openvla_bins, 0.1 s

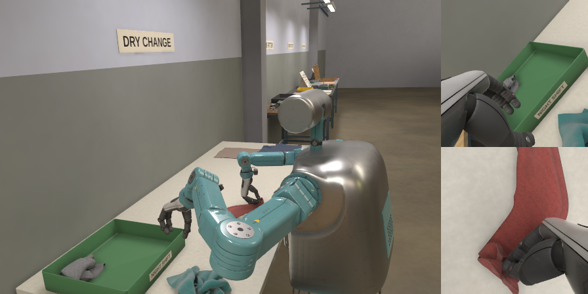R 187 264 1675, 73 63 26, -67 73 11, 0, tips 11 45 123, 20 46 124, 5 55 127. L -133 259 1047, -2 95 31, 86 18 -49, 43, tips 15 -18 124, 21 -75 125, 4 -76 126. Base. Camera 1539, -5 -96 -26

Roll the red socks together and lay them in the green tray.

124 130 128 129 132 119 0 128 128 128 128 128 128 128 128 128 128 128 128 128 128 128 114 128 128 128 128 128 128 128 128 128 128 128 128
